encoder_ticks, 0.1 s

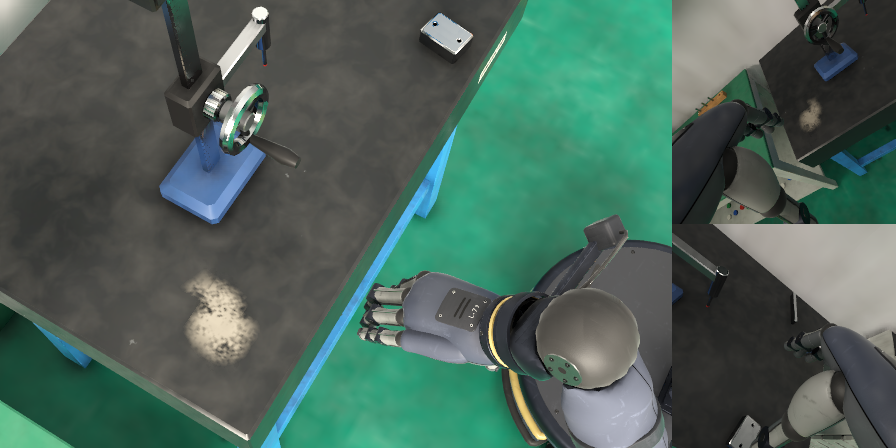R joints 100 10 -77 80 -117 93 -113, 603 32 1143, 0 0 -100, 100 0 0, 96, tips 15 -12 123, 21 106 124, 4 106 125, -13 107 122, -28 104 102. L joints -8 81 60 110 89 -106 13, 363 491 1199, 0 0 -100, -100 0 0, 96, tips 15 12 123, 21 -106 124, 4 -106 125, -13 -107 122, -28 -104 102. Torso joints 684. Camera 333 769 2018, 19 -36 -91, -86 -50 2
3191,2158,1172,2961,715,3106,761,96,15,-12,123,21,106,124,4,106,125,-13,107,122,-28,104,102,1956,2969,2734,3305,3062,841,2196,96,15,12,123,21,-106,124,4,-106,125,-13,-107,122,-28,-104,102,684

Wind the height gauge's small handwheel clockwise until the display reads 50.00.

3191,2158,1172,2960,715,3106,760,96,15,-12,123,21,106,124,4,106,125,-13,107,122,-28,104,102,1956,2969,2734,3304,3062,841,2195,96,15,11,123,21,-105,124,4,-105,125,-13,-106,122,-28,-104,102,684
